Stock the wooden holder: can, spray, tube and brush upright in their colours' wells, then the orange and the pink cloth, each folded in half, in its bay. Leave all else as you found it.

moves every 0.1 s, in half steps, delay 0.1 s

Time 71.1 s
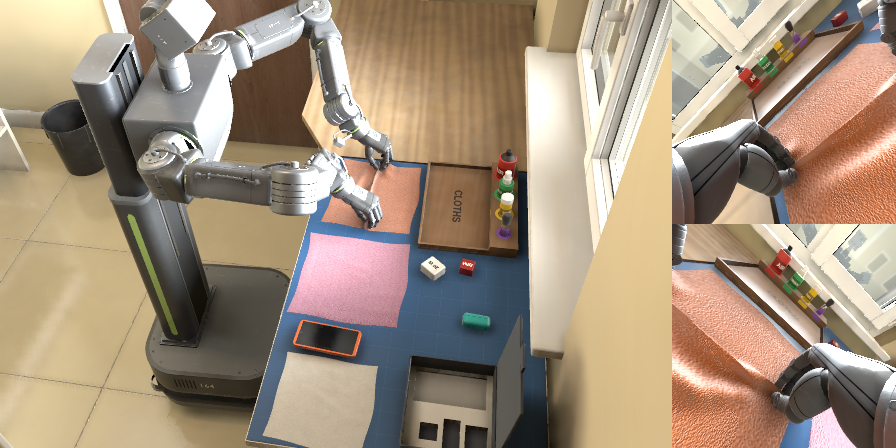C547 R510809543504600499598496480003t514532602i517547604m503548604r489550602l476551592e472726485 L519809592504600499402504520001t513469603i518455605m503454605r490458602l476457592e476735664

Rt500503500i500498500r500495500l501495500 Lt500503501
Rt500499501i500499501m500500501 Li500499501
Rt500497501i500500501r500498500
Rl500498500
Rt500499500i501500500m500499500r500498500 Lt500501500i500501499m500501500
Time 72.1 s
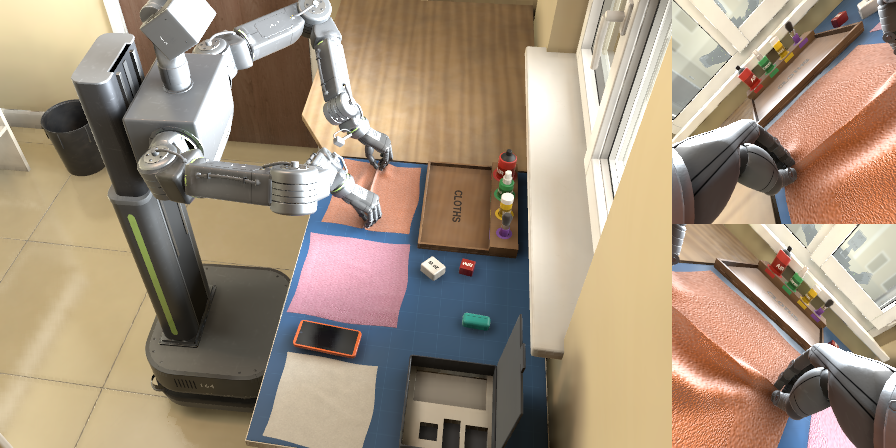C547 R510808543504600499598496480000t514534603i518545604m503546604r489543602l477545592e472725484 L519808592504600499402504520000t513467603i517455605m503456604r490459603l477458592e476733664

R497460500t501510496i499493498m500496499l500498500 L499460498
R498452501 L499450498i500509497m501504499r500501500l500501500
R498448501t500511496r500499500 L496448498
R498452501i500492497e490466497 L496452498i499510496r500501500
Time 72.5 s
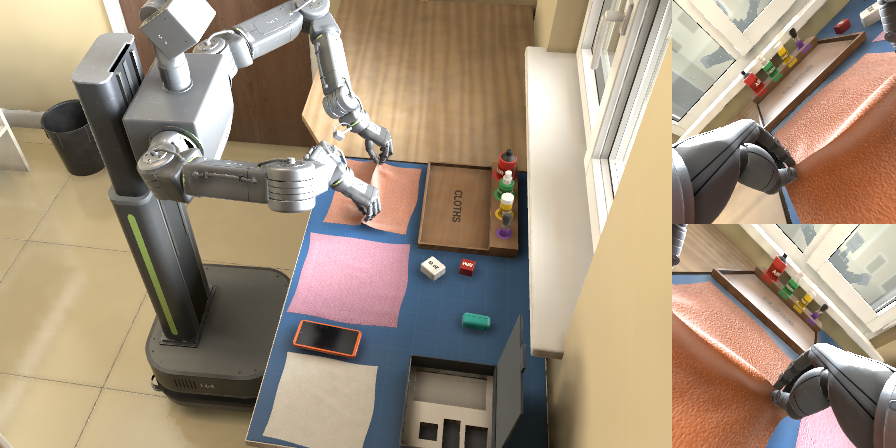C547 R510801543504600500598496480000t514534603i517545605m503545604r489542602l477543592e470722483 L519801591504600499402504520000t513467604i518456606m504456605r490460603l477459592e475730665

R499460498m501497499r500499500l500499500 L499460498t501485494m500504498r500501500
R499472498t501512496r500499500 L499472498
hold
hold
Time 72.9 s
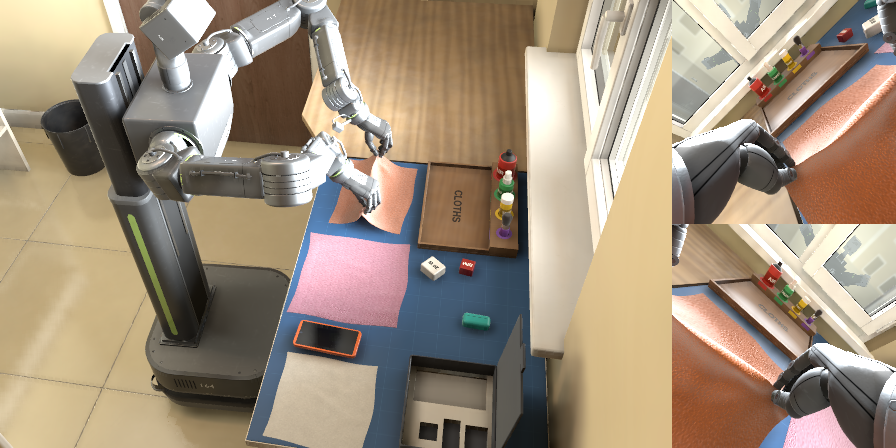C547 R510796543504600499598496480000t514534603i518546605m504545605r489541603l477542592e469718483 L519796591504600499402504520000t513468604i517456605m503457605r490461603l477460592e474728665

Ri499491496m500496498r500499500l500499500
Rt500512495m500495498
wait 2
Ri500490497
R499494498 L499494498
R505474494 L503474493e503482490
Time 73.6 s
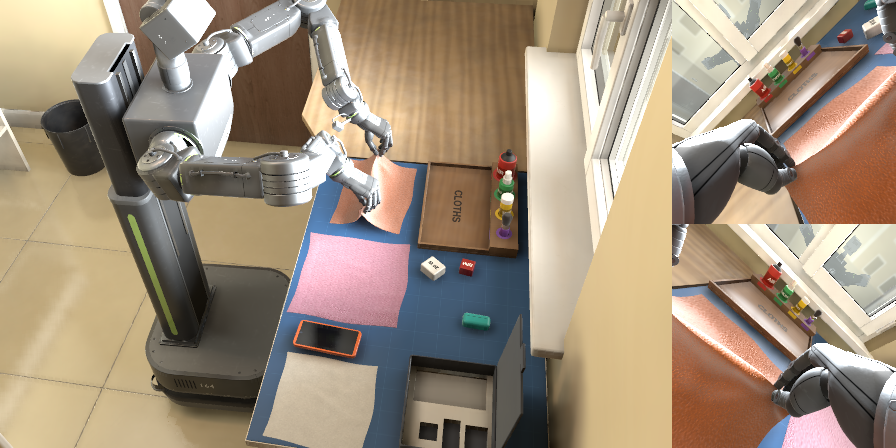C547 R510796543504600499598496480000t514534603i518545606m504544605r489540603l477541592e469718483 L519796591504600499402504520000t513468604i517456605m503457605r490461603l477460592e474728665

R512446486500498503500t500513495i499490496r500499500l500499500 L511446487501498502500e504464485
R524414478501498504500 L522414476
R535396470 L535394470501498502500
R560404464500498497500 L557404463500498497500
